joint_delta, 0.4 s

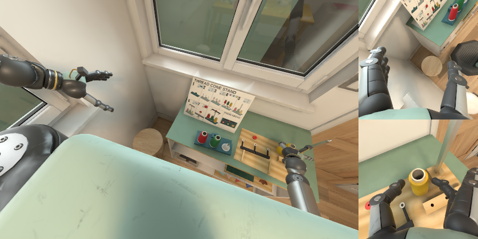R joints -11 31 2 86 6 -32 132, 549 -557 106, 71 -41 -58, -50 -86 -1, 57, tips 0 -38 145, 23 100 131, 0 37 146, -23 101 131. L joints 84 126 -75 138 -53 22 138, 354 421 463, 56 -36 -75, -80 -49 -36, 126, tips 0 76 145, 23 -74 147, 0 -74 147, -23 -74 147. Torso joints 846. Base. Camera 115 22 837, 48 16 -86, 32 -95 0

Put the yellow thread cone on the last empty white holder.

R527492492455501523494501t500500500i500503497m500500500r500502498 B500500500
